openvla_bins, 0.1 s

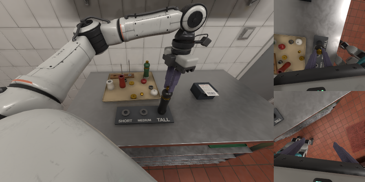R 475 147 105, 0 73 68, 81 40 -43, 128. L 151 -16 436, 0 73 68, 33 64 -69, 24. Base. Head 36 43. Camera 504, 0 -73 -68

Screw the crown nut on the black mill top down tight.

128 128 128 128 128 128 255 128 128 128 128 131 130 37 128 128 128 128 128
